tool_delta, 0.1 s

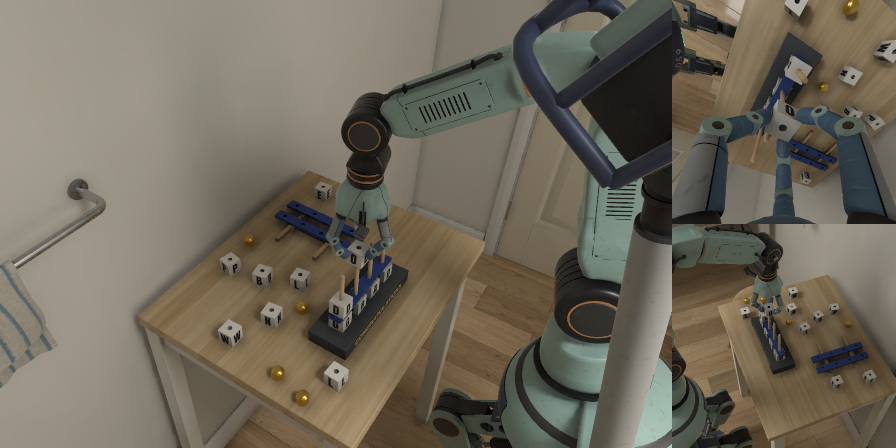R 59 687 725, -2 100 0, -83 -1 55, 34, tips 0 -24 146, 22 12 146, -22 12 147. Base. Camera 880, 2 66 75, 100 -3 0

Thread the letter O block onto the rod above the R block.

R500500522500500500485t500502499i496498499m504498498
